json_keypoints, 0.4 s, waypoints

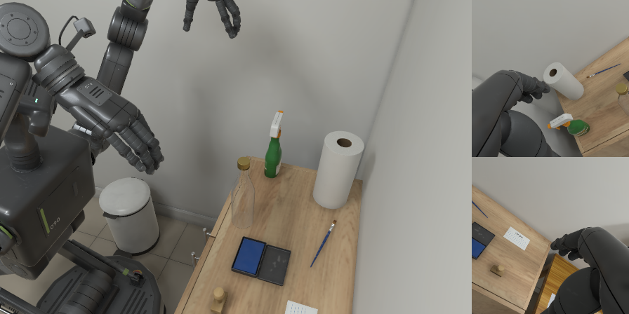R 428 -63 1279, 1 0 -100, 100 0 1, 96, tips 15 -12 123, 21 106 124, 4 106 125, -13 107 122, -28 104 102. L 428 329 1339, 1 0 -100, -100 0 -1, 96, tips 15 12 123, 21 -106 124, 4 -106 125, -13 -107 122, -28 -104 102. Camera 744 -426 1666, -23 71 -67, 95 31 0
{"right": {"points": [427.3, -63.2, 1399.4, 370.0, -63.0, 1279.1, 486.0, -63.0, 1279.8], "thumb": [14.9, -12.0, 123.1], "index": [21.1, 105.6, 124.2], "middle": [3.9, 106.3, 125.3], "ring": [-12.6, 106.7, 121.6], "little": [-28.2, 104.3, 102.2]}, "left": {"points": [427.4, 329.7, 1458.9, 370.1, 329.2, 1338.5, 486.1, 329.4, 1339.3], "thumb": [15.0, 12.0, 123.1], "index": [21.1, -105.7, 124.2], "middle": [4.0, -106.2, 125.3], "ring": [-12.6, -106.9, 121.5], "little": [-28.1, -104.4, 102.2]}}

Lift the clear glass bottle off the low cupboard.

{"right": {"points": [433.3, -62.6, 1396.9, 375.5, -62.6, 1276.8, 491.5, -62.6, 1277.0]}, "left": {"points": [434.1, 330.5, 1455.7, 376.3, 329.7, 1335.6, 492.3, 329.9, 1335.9]}}
